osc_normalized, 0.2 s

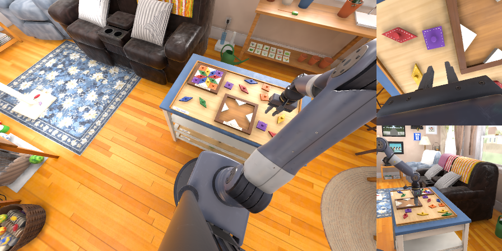R 514 -95 73, -1 0 -100, 0 100 0, 31. Base. Head 25 66. Camera -5 178 693, 37 17 -91, 42 -91 0

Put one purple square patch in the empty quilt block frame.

[-0.148, 0.014, -0.022, 0.000, 0.000, 0.000, 0.44, 0.000, 0.000, 0.000, 0.000, 0.000]
